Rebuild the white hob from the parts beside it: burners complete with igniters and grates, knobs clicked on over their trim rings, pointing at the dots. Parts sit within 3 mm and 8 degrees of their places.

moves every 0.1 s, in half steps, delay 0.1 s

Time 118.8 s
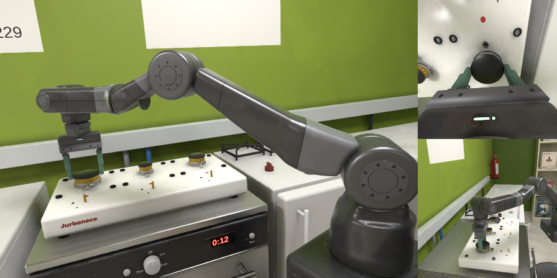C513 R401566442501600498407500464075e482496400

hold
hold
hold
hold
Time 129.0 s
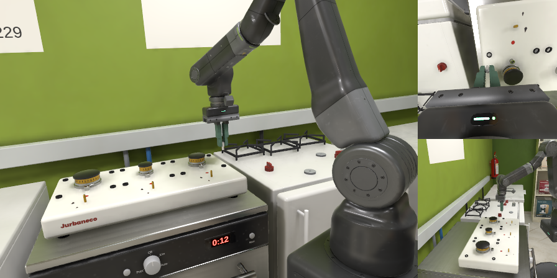C513 R499556466501600500407501464009e541448401

R433530485
R464532492
R489520497
hold
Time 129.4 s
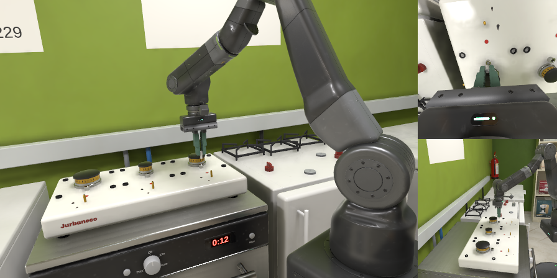C513 R487562463500600500407500464009e534451403

R502498499
hold
hold
hold
R504500499
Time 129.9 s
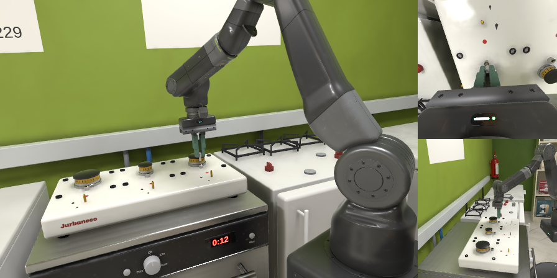C513 R487562463500600500407500464009e534451403

hold
hold
R502498499
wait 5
R504508499
R504516499
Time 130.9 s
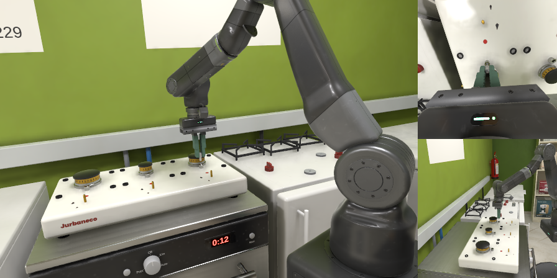C513 R487562463500600500407500464009e534451403

R502518499
R501514498
R501508498
hold
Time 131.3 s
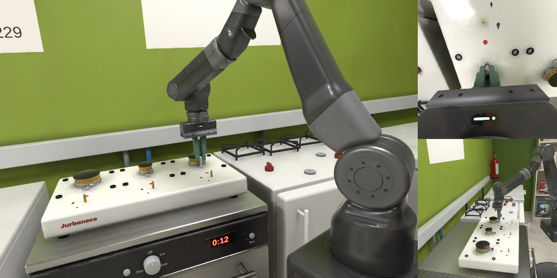C513 R487566463500600500407500464009e533452405

hold
hold
R502508499
R502516499
R502512499
